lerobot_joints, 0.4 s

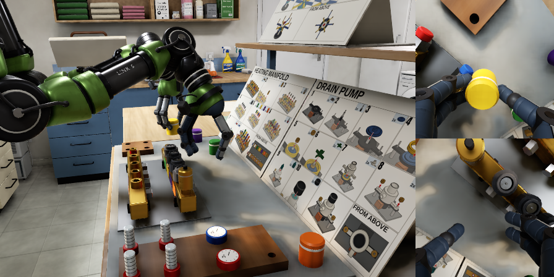R joints -26 18 92 -37 -93 -118, 570 -57 126, 0 1 -100, -72 69 1, 54, tips 0 -36 146, 12 35 146, -12 35 146. L joints -4 5 108 -25 -82 -141, 538 238 121, -1 -1 -100, 78 62 -1, 30, tips 0 23 144, 12 -25 146, -12 -24 146. Torso joints 736. Base. Camera 404 -755 377, 23 93 -30, 97 -25 -2
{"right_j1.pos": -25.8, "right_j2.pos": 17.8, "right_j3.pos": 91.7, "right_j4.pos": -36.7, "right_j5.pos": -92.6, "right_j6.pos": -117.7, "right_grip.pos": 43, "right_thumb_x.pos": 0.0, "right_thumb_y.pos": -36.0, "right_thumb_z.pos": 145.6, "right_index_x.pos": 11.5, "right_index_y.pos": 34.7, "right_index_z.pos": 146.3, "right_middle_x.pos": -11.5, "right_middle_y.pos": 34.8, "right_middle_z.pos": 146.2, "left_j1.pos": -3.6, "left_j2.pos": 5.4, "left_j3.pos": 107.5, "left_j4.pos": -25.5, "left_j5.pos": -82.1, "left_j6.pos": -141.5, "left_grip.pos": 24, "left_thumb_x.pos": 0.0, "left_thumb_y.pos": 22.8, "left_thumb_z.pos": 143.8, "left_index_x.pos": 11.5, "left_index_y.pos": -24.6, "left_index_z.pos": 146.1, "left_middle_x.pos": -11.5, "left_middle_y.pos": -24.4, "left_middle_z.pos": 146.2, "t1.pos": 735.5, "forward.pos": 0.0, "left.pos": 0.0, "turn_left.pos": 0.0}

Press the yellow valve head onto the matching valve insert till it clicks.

{"right_j1.pos": -12.0, "right_j2.pos": 17.6, "right_j3.pos": 90.6, "right_j4.pos": -30.9, "right_j5.pos": -82.0, "right_j6.pos": -131.0, "right_grip.pos": 43, "right_thumb_x.pos": 0.0, "right_thumb_y.pos": -36.3, "right_thumb_z.pos": 145.6, "right_index_x.pos": 11.5, "right_index_y.pos": 35.0, "right_index_z.pos": 146.3, "right_middle_x.pos": -11.5, "right_middle_y.pos": 35.0, "right_middle_z.pos": 146.1, "left_j1.pos": -19.2, "left_j2.pos": 7.7, "left_j3.pos": 108.7, "left_j4.pos": -31.2, "left_j5.pos": -91.8, "left_j6.pos": -132.2, "left_grip.pos": 12, "left_thumb_x.pos": 0.0, "left_thumb_y.pos": -5.0, "left_thumb_z.pos": 131.0, "left_index_x.pos": 11.5, "left_index_y.pos": -0.5, "left_index_z.pos": 137.1, "left_middle_x.pos": -11.5, "left_middle_y.pos": 0.6, "left_middle_z.pos": 137.2, "t1.pos": 735.5, "forward.pos": 0.0, "left.pos": 0.1, "turn_left.pos": 0.0}
